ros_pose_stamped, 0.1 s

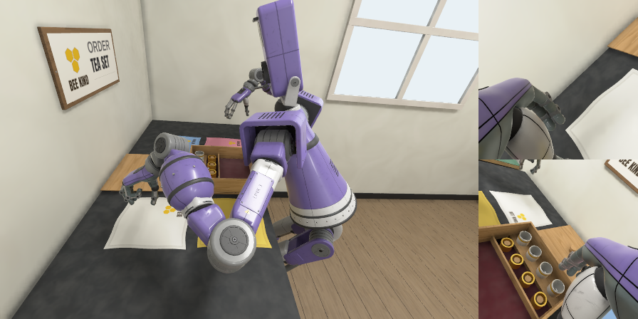R 365 -260 283, 0 0 -100, 53 85 0, 96, tips 15 -12 123, 21 106 124, 4 106 125, -13 107 122. L 401 391 178, -3 5 -100, -95 -32 1, 47, tips 16 -16 125, 24 -78 125, 6 -78 126, -10 -41 66. Base. Camera -37 785 648, 29 -82 -49, -92 -38 10
right_pose: {position: {x: 0.3649, y: -0.2599, z: 0.2826}, orientation: {x: -0.276, y: -0.961, z: 0.000, w: 0.001}}
right_gripper: {position: 0.0960}
right_thumb: {thumb_x: 0.0150, thumb_y: -0.0122, thumb_z: 0.1230}
right_index: {index_x: 0.0211, index_y: 0.1058, index_z: 0.1242}
right_middle: {middle_x: 0.0040, middle_y: 0.1064, middle_z: 0.1253}
right_ring: {ring_x: -0.0125, ring_y: 0.1068, ring_z: 0.1216}
left_pose: {position: {x: 0.4015, y: 0.3910, z: 0.1780}, orientation: {x: -0.813, y: 0.581, z: 0.025, w: 0.011}}
left_gripper: {position: 0.0471}
left_thumb: {thumb_x: 0.0155, thumb_y: -0.0160, thumb_z: 0.1247}
left_index: {index_x: 0.0238, index_y: -0.0781, index_z: 0.1252}
left_middle: {middle_x: 0.0064, middle_y: -0.0781, middle_z: 0.1256}
left_ring: {ring_x: -0.0098, ring_y: -0.0406, ring_z: 0.0655}
base: {forward: 0.0000, left: 0.0000, turn_left: 0.000}

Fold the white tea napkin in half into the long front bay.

right_pose: {position: {x: 0.3648, y: -0.2599, z: 0.2826}, orientation: {x: -0.276, y: -0.961, z: 0.000, w: 0.001}}
right_thumb: {thumb_x: 0.0149, thumb_y: -0.0120, thumb_z: 0.1231}
right_index: {index_x: 0.0211, index_y: 0.1056, index_z: 0.1243}
right_middle: {middle_x: 0.0039, middle_y: 0.1063, middle_z: 0.1253}
right_ring: {ring_x: -0.0126, ring_y: 0.1067, ring_z: 0.1216}
left_pose: {position: {x: 0.4007, y: 0.3935, z: 0.1737}, orientation: {x: -0.846, y: 0.534, z: 0.005, w: 0.002}}
left_gripper: {position: 0.0469}
left_thumb: {thumb_x: 0.0155, thumb_y: -0.0161, thumb_z: 0.1247}
left_index: {index_x: 0.0238, index_y: -0.0779, index_z: 0.1252}
left_middle: {middle_x: 0.0064, middle_y: -0.0774, middle_z: 0.1256}
left_ring: {ring_x: -0.0098, ring_y: -0.0406, ring_z: 0.0653}
base: {forward: 0.0000, left: -0.0002, turn_left: 0.000}
